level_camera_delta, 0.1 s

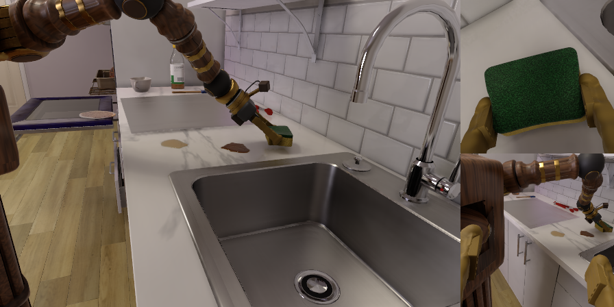R -435 12 267, 25 7 96, 95 17 -26, 100. L 130 258 817, 77 64 1, 1 0 -100, 77. Camera 1210, 1 37 93, 100 -4 0

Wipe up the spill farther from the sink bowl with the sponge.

R500500500500500500500 L479501495500514501495
